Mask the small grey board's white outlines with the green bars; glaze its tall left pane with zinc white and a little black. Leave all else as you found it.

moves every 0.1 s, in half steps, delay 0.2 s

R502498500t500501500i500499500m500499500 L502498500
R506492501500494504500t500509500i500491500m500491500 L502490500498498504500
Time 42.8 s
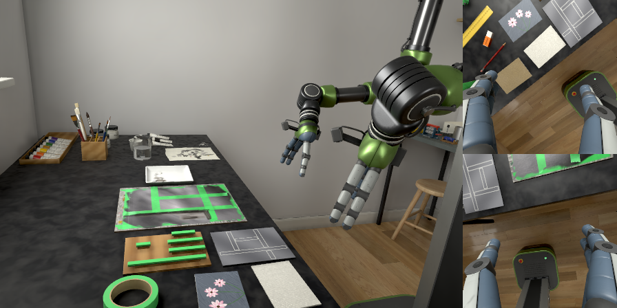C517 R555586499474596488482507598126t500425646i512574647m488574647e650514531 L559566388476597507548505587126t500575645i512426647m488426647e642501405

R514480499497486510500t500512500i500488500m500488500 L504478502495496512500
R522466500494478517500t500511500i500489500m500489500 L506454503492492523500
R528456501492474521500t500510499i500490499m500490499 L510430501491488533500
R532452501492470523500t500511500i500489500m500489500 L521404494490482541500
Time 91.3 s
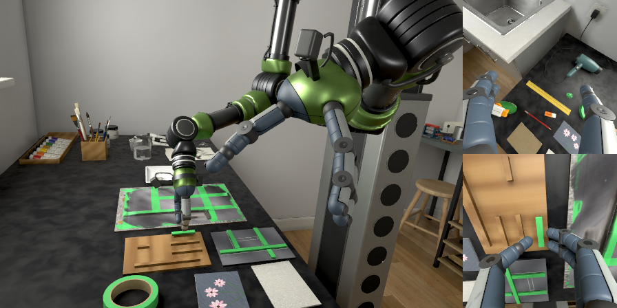C517 R475612443500600500474500596021t500480645i512519646m488518646e534527511 L512532326455571446423500564126t500575645i512426647m488426647e570526422

R502500502
hold
R502502500
R502510500
R504520500
R504528502
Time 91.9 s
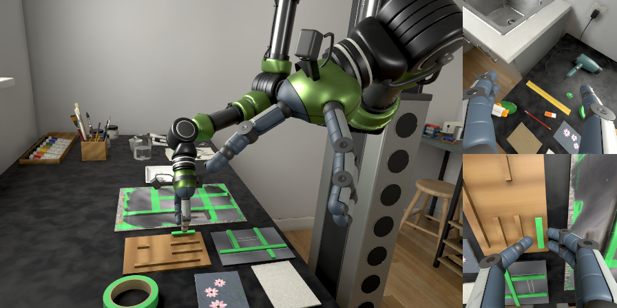C517 R475613443500600500473500596021t500480645i512519646m488518646e534527511 L512532326455571446423500564126t500575645i512426647m488426647e570526422

R504528502
R502520502
hold
hold
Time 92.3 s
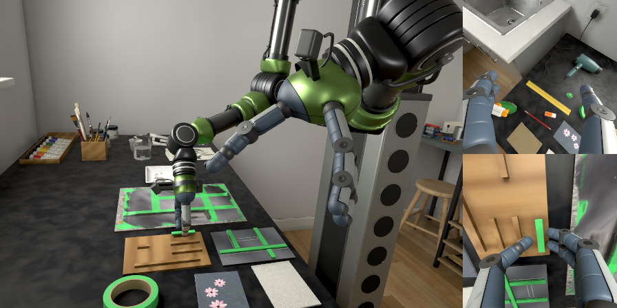C517 R475617443500600500473500596021t500480645i512519646m488518646e532527510 L512532326455571446423500564126t500575645i512426647m488426647e570526422

hold
hold
Rt500504500i500496500m500496500
hold
Ri500496500m500495500
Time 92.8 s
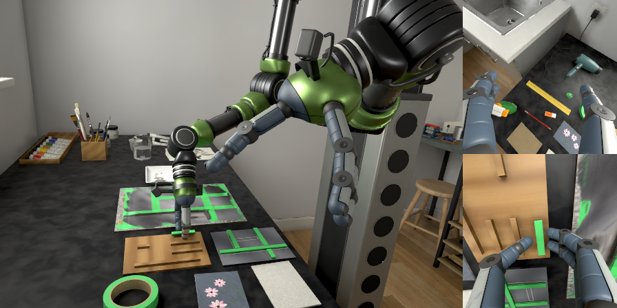C517 R475618443500600500473500596020t500480645i512518646m488518646e532527510 L512532326455571446423500564126t500575645i512426647m488426647e570526422

Rt500504500i500496500m500495500
Rt500504500i500496500m500495500
Ri500496500m500495500
Rt500499500i500495500m500498500
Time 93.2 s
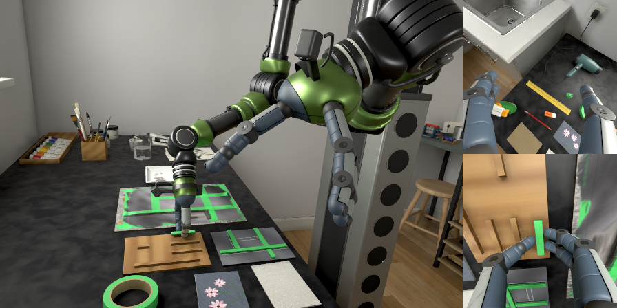C517 R475618443500600500473500596011t500485645i512514646m488512647e532527510 L512532326455571446423500564126t500575645i512426647m488426647e570526422

Rt500502499i500499499m500498499
Rt500506498i500497498m500497498
Ri500499499
R502492500i500497499m500497499
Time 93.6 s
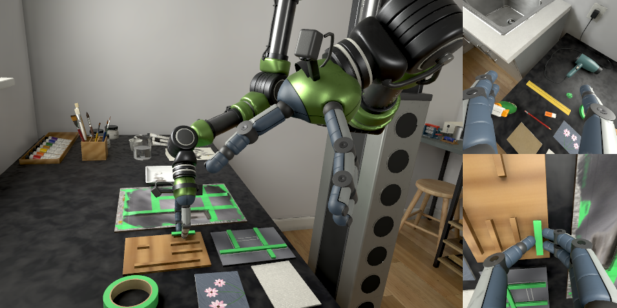C517 R475618443500600500473500596009t500485645i512512646m488511647e532527510 L512532326455571446423500564126t500575645i512426647m488426647e570526422

R502482500m500496499
R508468501
R520458502m500495498
R540458504
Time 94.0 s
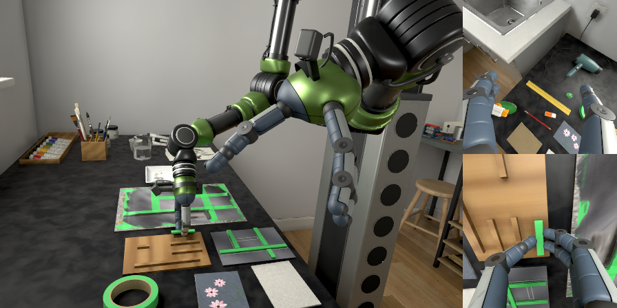C517 R475616443500600500473500596008t500487645i512513646m488512647e533527510 L512532326455571446423500564126t500575645i512426647m488426647e570526422

R564470505
R590484505
R608492505
R618496504
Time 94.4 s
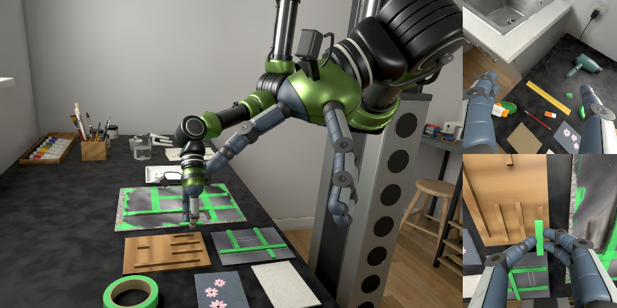C517 R484610444500600500473500596008t500487645i512513646m488511646e540528516 L512532326455571446423500564126t500575645i512426647m488426647e570526422

R622496507
R616496506
R606496507
R590500505
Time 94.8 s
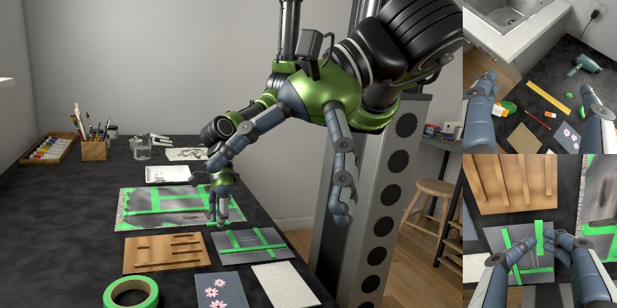C517 R503610444499600500473499596008t500487645i512513646m488511646e547526527 L512532326455571446423500564126t500575645i512426647m488426647e570526422

R576508504
R554516504
R532522501
R516520502
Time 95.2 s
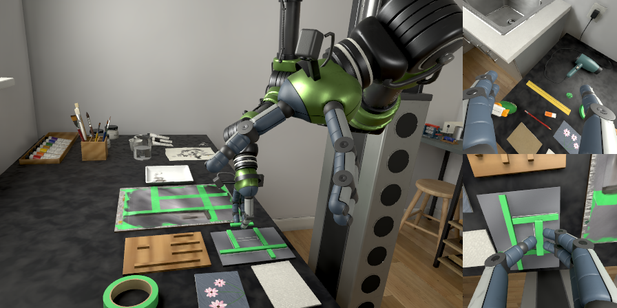C517 R516610445499600500473500596008t500487645i512513646m488511646e548525534 L512532326454571446423500564126t500575645i512426647m488426647e570526422

R506514501
hold
hold
hold
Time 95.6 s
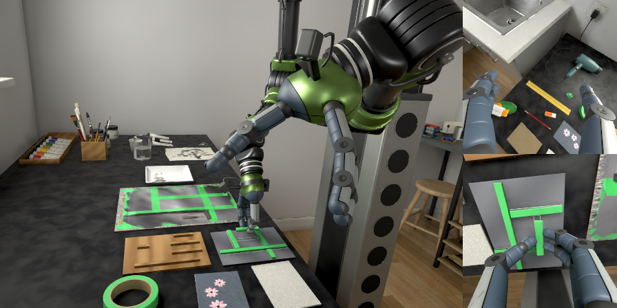C517 R518613445500600500473500596008t500487645i512513646m488511646e547525534 L512532326455571446423500564126t500575645i512426647m488426647e570526422

R500506498500498500500
R500514498500494500500
R498520496500492500500
R498522498
R500520498500496500500
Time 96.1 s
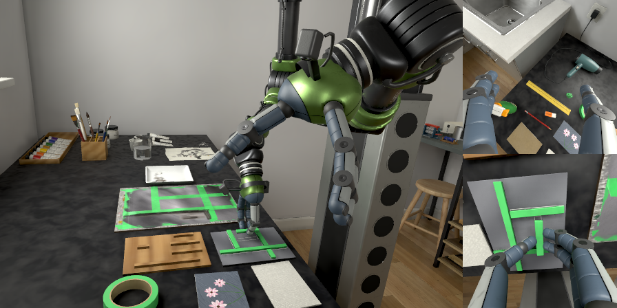C517 R518615445500600500471500596008t500487645i512513646m488511646e547525533 L512532326454571446423500564126t500575645i512426647m488426647e570526422

R502518500
R502512500
hold
R500502502
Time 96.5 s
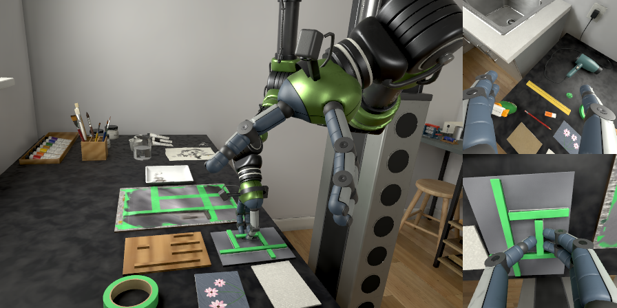C517 R518618444500600500469500595008t500487645i512513646m488511646e546526531 L512532326455571446423500564126t500575645i512426647m488426647e570526422

hold
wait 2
Rt500502499i500498499m500498499
Rt500501500i500499500m500499500
Rt500498500i500502500m500502500
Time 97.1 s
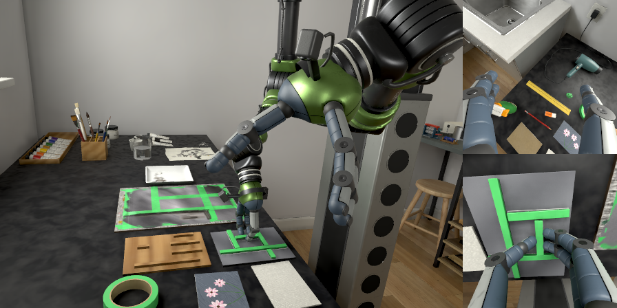C517 R518619444500600500469500595008t500487645i512513646m488511646e546526531 L512532326454571446423500564126t500575645i512426647m488426647e570526422

Rt500497500i500503500m500503500
Rt500496500i500504500m500504500
Rt500492500i500508500m500509500
Rt500491500i500508500m500510500
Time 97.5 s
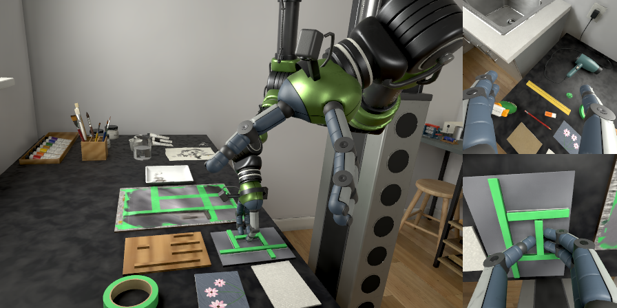C517 R518619444500600500469500595014t500484645i512515647m488514647e546526531 L512532326454571446423500564126t500575645i512426647m488426647e570526422

Ri500507500m500508500
hold
hold
R502490500
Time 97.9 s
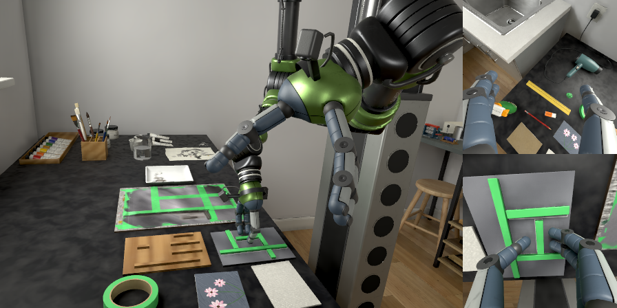C517 R518619444500600500469500595030t500475645i512523647m488523647e546526531 L512532326454571446423500564126t500575645i512426647m488426647e570526422

R502472500
R495450506498502502500
R483428512496506504500
R459420530487516513500
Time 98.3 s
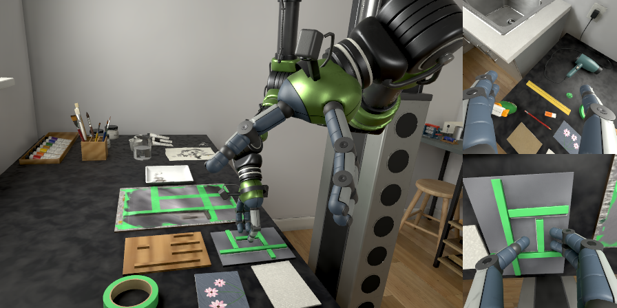C517 R518615444500600500470500595032t500475645i512524647m488524647e547525533 L512532326455571446423500564126t500575645i512426647m488426647e570526422

R426420551477528524500
R398428572470538535500
R381432582469544545500
R374434585474546552500
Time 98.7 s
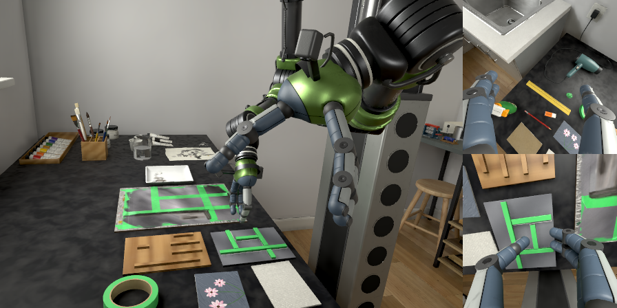C517 R507602451489599490482508598032t500475645i512524647m488524647e556522541 L512532326454571446423500564126t500575645i512426647m488426647e570526422

R370434585480548554500
R370434585486548557500
R368436587492546557500
R372438591500546558500
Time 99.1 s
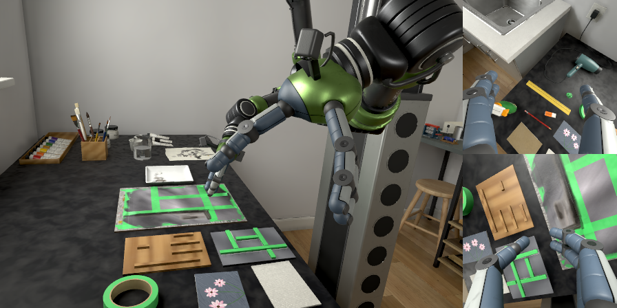C517 R486591464459590484503519598032t500475645i512524647m488524647e572517543 L512532326454571446423500564126t500575645i512426647m488426647e570526422

R373438597506546557500
R379440602510546557500
R382440606514546556500
R386444611519548552500
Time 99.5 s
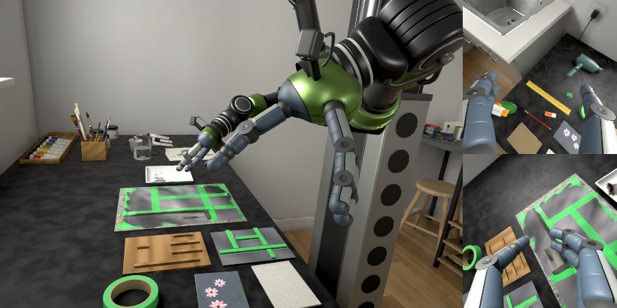C517 R464581479431572499521522595032t500475645i512524647m488524647e578516537 L512532326454571446423500564126t500575645i512426647m488426647e570526422

R389446617523550549500
R393448618525550545500
R401450616526550541500
R405452617528550537500
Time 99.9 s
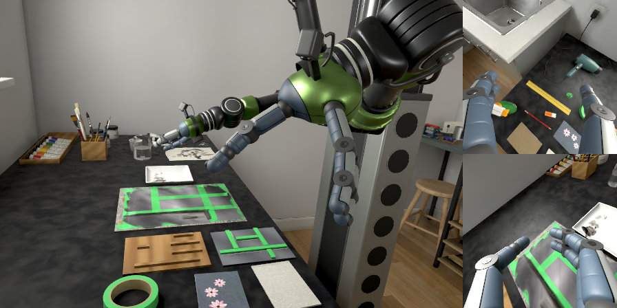C517 R446571497417549526540521589032t500475645i512524647m488524647e575519529 L512532326454571446423500564126t500575645i512426647m488426647e570526422

R409454621531554531500
R408454627533558528500
R408454633536562524500
R407454637536564520500
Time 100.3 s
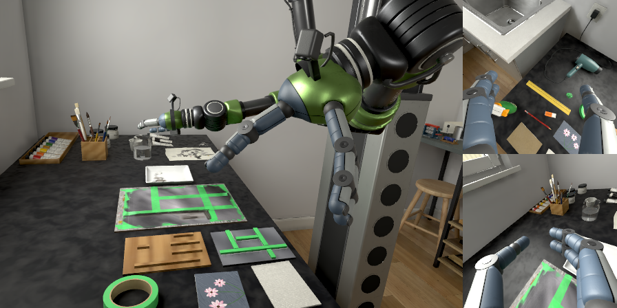C517 R431562517421527555560517578032t500475645i512524647m488524647e564524521 L512532326454571446423500564126t500575645i512426647m488426647e570526422

R409454639539566514500
R411454640537568508500
R413454642536570500500
R415454644535572492500
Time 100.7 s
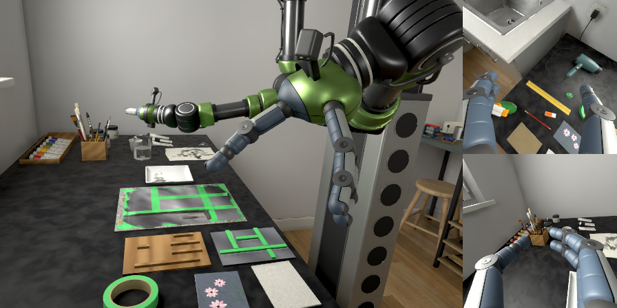C517 R416554540445505583583510555032t500475645i512524647m488524647e543527515 L512532326454571446423500564126t500575645i512426647m488426647e570526422

R417454644534572481500
R423456639531568475500
R431460623525560470500
R443466603519552468500
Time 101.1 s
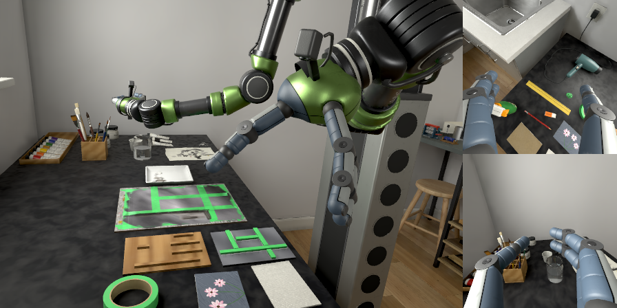C517 R403547564481489598598496519032t500475645i512524647m488524647e513524514 L512532326454571446423500564126t500575645i512426647m488426647e570526422

R458472578515540471500
R472478553508528477500
R487486531
R497492514501506492500
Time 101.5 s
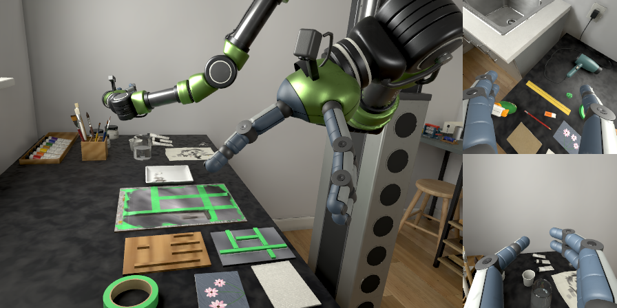C517 R395542578503480598598480493032t500475645i512524647m488524647e490514517 L512532326455571446423500564126t500575645i512426647m488426647e570526422

hold
hold
hold
R510504485499490506500t500501500i500498500m500498500
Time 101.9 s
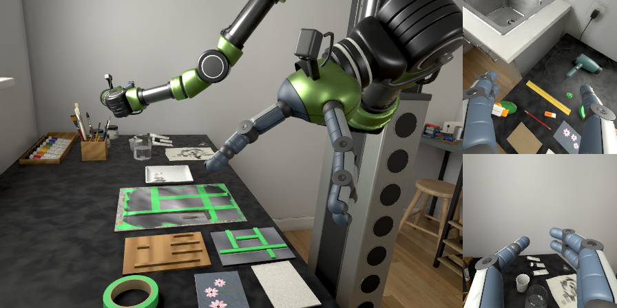C517 R395541580505479598597476490032t500475645i512524647m488524647e487513518 L512532326455571446423500564126t500575645i512426647m488426647e570526422

R519510468497480510500
R534518443495466512500t500505499i500496499m500496499
R548522423495454512500t500501500i500499500m500499500
R565528398493438507500t500504499i500497499m500497499
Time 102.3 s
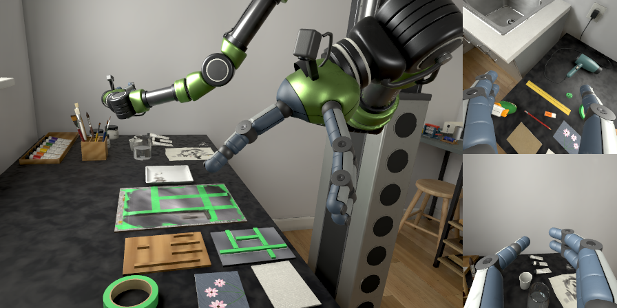C517 R396543576497481598598480499029t500476645i512522646m488522646e495517517 L512532326455571446423500564126t500575645i512426647m488426647e570526422

R575534379492428501500t500500501i500499500m500499500
R582538368491422493500t500503499i500497499m500497499
R585540364492422485500t500499501i500501501m500501501
R587542362490422479500
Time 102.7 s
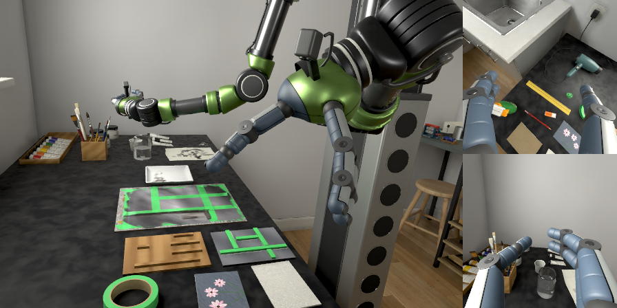C517 R406549558462486591592483536024t500479645i512520646m488520646e526527514 L512532326455571446423500564126t500575645i512426647m488426647e570526422

R587544364491424473500
R589544364491426469500
R588544366491430467500
R590544367494432463500
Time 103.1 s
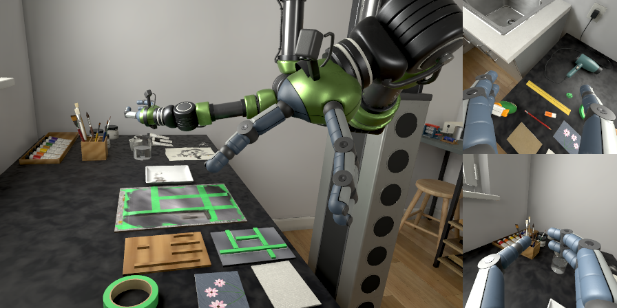C517 R419556535426499567565475571026t500478646i512521647m488521647e554526515 L512532326455571446423500564126t500575645i512426647m488426647e570526422

R590544369494434459500
R592546371496434457500
R593550375499436456500
R595552377499436454500
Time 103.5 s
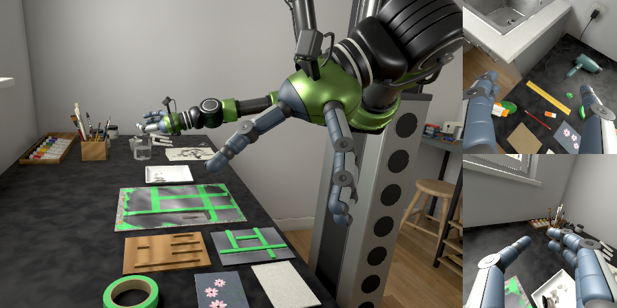C517 R434564513408519535528468590026t500478646i512521647m488521647e571521518 L512532326455571446423500564126t500575645i512426647m488426647e570526422

R597552379501436452500
R599554382505434450500
R600556386509434449500
R604556390513432449500
